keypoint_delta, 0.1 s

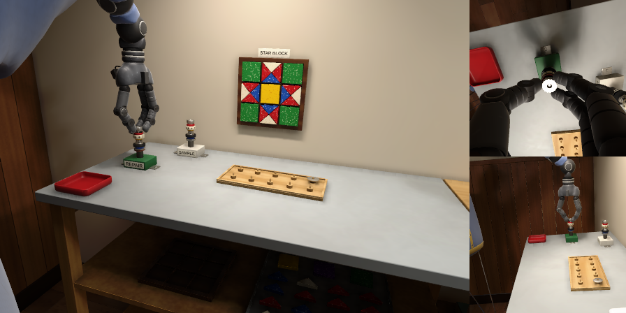R -278 204 900, 0 100 -1, 53 1 85, 14, tips 0 -20 177, 15 18 178, -15 17 178. Camera 331, 1 31 95, 100 -3 0

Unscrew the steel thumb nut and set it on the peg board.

R500500500494500498507500502t500497499i500502500m500503499
